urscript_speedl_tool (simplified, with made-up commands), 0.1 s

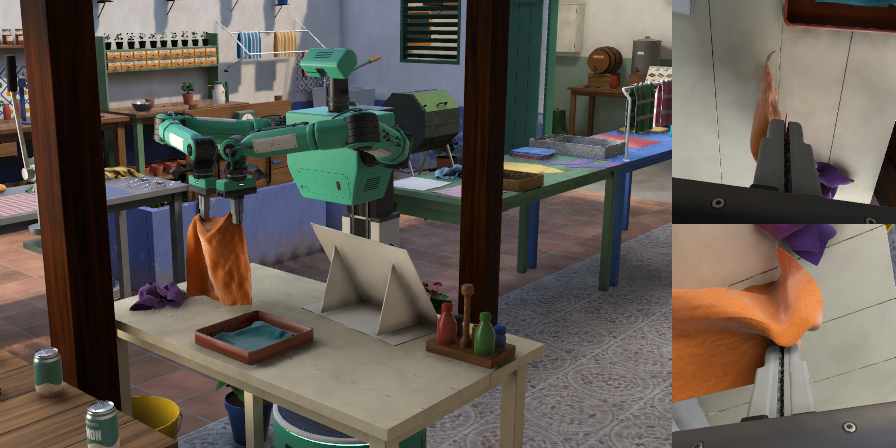R -414 611 2640, 0 100 1, -60 -1 80, 2. L -291 584 2462, 0 100 0, -76 0 -65, 2. Base. Camera 887, 0 24 97, 100 1 0

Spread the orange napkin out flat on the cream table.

right: speedl(in_tool([-0.032, 0.054, -0.097, -0.03, -0.02, -0.14]), a=5)
right: rq_move(255)
left: speedl(in_tool([-0.024, -0.090, -0.076, 0.00, -0.04, -0.12]), a=5)
left: rq_move(255)
set_base([0.000, 0.000, 0.00])
